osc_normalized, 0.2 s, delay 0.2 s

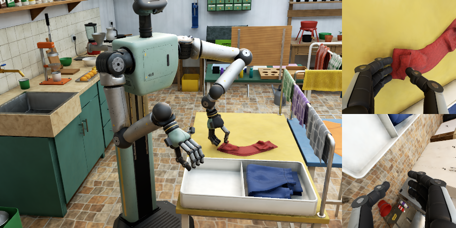R 579 -264 222, 66 0 -75, 75 0 66, 40, tips 0 -30 145, 23 28 147, 0 28 147, -23 28 147. L 338 253 42, 32 10 -94, 90 27 33, 29, tips 0 24 145, 23 -23 146, 0 -23 146, -23 -22 147. Base. Camera 1299 -1078 869, -66 65 -37, 71 70 -4

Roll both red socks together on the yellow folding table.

[0.000, 0.000, 0.000, 0.000, 0.000, 0.000, 0.37, 0.000, 0.000, 0.000, 0.000, 0.000, 0.000, 0.000, 0.000, 0.000, 0.000, 0.000, 0.000, 0.000, 0.000, 0.000, 0.000, 0.000, 0.000, 0.54, 0.000, 0.000, 0.000, 0.000, 0.000, 0.000, 0.000, 0.000, 0.000, 0.000, 0.000, 0.000, 0.000, 0.000, 0.000]
